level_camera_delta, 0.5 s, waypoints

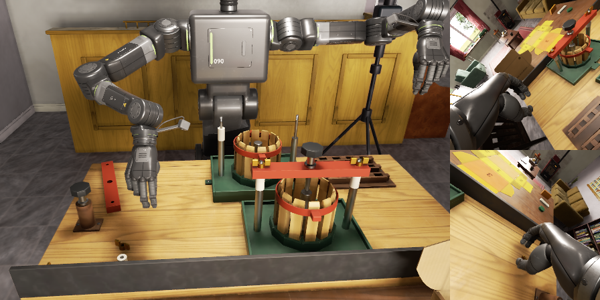R -188 537 755, 1 100 0, 1 0 -100, 33, tips 15 23 124, 24 71 126, 6 71 125, -10 40 66, -21 39 59. L 548 303 963, 0 100 0, 19 0 98, 19, tips 15 -29 125, 24 -64 126, 7 -64 126, -10 -40 66, -21 -39 60. Base. Camera 674, 0 46 89, 100 0 0

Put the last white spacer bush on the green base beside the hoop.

R437574391500569502501t500500500i499500500r500500499l500500499 L500500500t500500500i500500500m500500500r500500500l500500500 B500500500
